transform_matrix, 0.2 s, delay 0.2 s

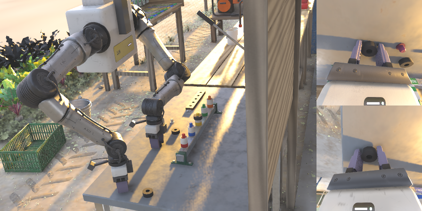R 245 -502 15, 0 0 -100, -45 89 0, 38. L 268 -185 16, 0 0 -100, 5 100 0, 38. Camera 855 -1532 837, -35 85 -40, 94 33 -12
right matrix: -0.891 -0.455 0.002 0.245 -0.455 0.891 0.003 -0.502 -0.004 0.002 -1.000 0.015; gripper: 0.038
left matrix: -0.999 0.051 -0.005 0.268 0.051 0.999 0.003 -0.185 0.005 0.003 -1.000 0.016; gripper: 0.038

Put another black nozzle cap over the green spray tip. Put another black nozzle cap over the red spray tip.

right matrix: -0.848 -0.530 0.002 0.250 -0.530 0.848 0.004 -0.495 -0.003 0.002 -1.000 0.044; gripper: 0.026
left matrix: -1.000 0.025 -0.005 0.272 0.025 1.000 0.004 -0.179 0.005 0.004 -1.000 0.043; gripper: 0.026
